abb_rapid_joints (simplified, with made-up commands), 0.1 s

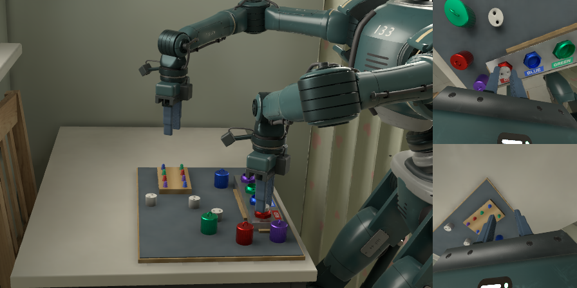R joints 91 42 -99 87 -89 82 -110, 518 -226 119, -1 0 -100, -43 -90 0, 40. L joints 91 32 -112 120 -100 70 -124, 346 93 58, 0 -1 -100, -55 -83 1, 23. Torso joints 356. Base. Camera 625 1305 622, -13 -93 -33, -99 12 5
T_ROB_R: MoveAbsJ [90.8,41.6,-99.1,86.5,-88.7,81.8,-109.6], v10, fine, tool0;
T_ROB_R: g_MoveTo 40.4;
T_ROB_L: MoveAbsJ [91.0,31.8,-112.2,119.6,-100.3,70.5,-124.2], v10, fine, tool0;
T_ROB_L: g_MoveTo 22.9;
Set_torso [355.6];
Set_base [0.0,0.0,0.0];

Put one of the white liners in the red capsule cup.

T_ROB_L: MoveAbsJ [90.9,31.8,-112.2,119.5,-100.4,70.4,-124.2], v10, fine, tool0;
T_ROB_L: g_MoveTo 32.9;
Set_base [-0.3,0.0,0.0];
